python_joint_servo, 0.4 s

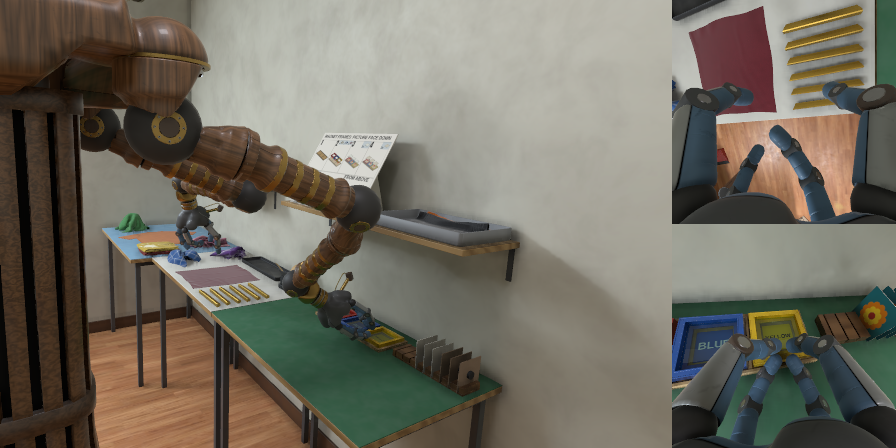R joints 12 73 -130 86 20 -82 -103, 776 -86 52, 76 -34 -56, -63 -62 -47, 17, tips 0 -18 179, 18 0 179, -1 18 179, -18 0 179. L joints -16 67 98 115 -47 -86 19, 543 629 195, 30 17 -94, 49 -87 0, 123, tips 0 83 179, 70 0 179, 0 -60 179, 13 0 156. Torso joints 382. Base. Camera -209 -1042 627, 65 74 -17, 76 -65 5
right.servo_j([0.216, 1.278, -2.265, 1.497, 0.347, -1.440, -1.790])
right.gripper.move(0.017)
right.move_thumb(0.000, -0.018, 0.179)
right.move_index(0.018, 0.000, 0.179)
right.move_middle(-0.001, 0.018, 0.179)
right.move_ring(-0.018, 0.000, 0.179)
left.servo_j([-0.279, 1.174, 1.710, 2.002, -0.818, -1.499, 0.338])
left.gripper.move(0.123)
left.move_thumb(0.000, 0.083, 0.179)
left.move_index(0.070, 0.000, 0.179)
left.move_middle(0.000, -0.060, 0.179)
left.move_ring(0.013, 0.000, 0.156)
torso.move(0.382)
base.move(0.000, 0.000, 0.000)

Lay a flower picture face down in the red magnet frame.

right.servo_j([0.224, 1.282, -2.260, 1.513, 0.352, -1.448, -1.786])
right.move_thumb(0.000, -0.018, 0.178)
right.move_index(0.019, 0.000, 0.179)
right.move_middle(0.000, 0.019, 0.179)
